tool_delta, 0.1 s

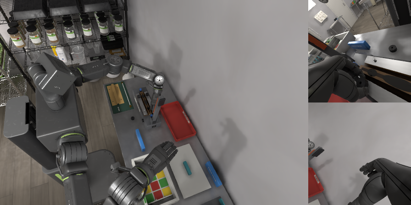R 66 635 244, 33 87 38, 57 -50 65, 81, tips 13 -10 103, 18 89 104, 3 90 105, -11 90 102, -24 88 86. L 64 1044 735, 0 100 0, 18 0 98, 16, tips 13 -25 104, 20 -54 105, 5 -54 105, -8 -34 53, -18 -33 48. Base. Camera 1978, 5 80 59, 100 -7 0

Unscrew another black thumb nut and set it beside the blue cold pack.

R500500500 L499500500499500459485t502480492i498513496m500512495r500500498l500500499 B500500500
